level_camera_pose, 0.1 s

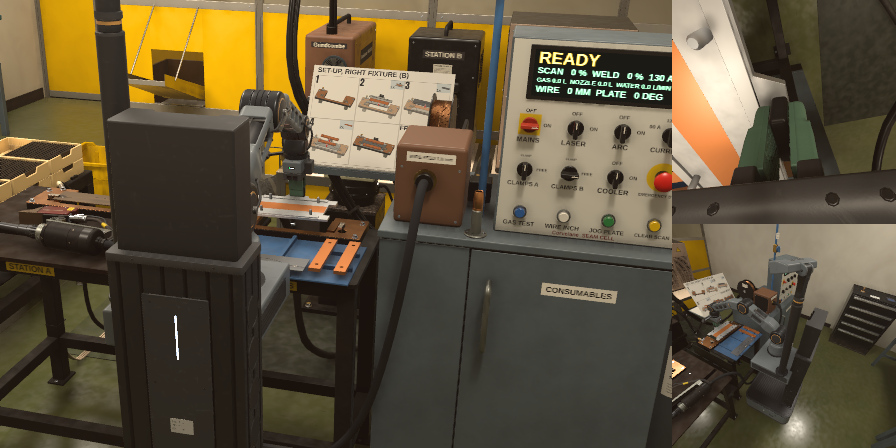R -92 765 2147, 4 100 6, 24 -6 97, 12. Base. Camera 870, 1 37 93, 100 -2 0
R477691787504600506524494597012 B500500500

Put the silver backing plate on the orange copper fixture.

R480693791504600506524493597000
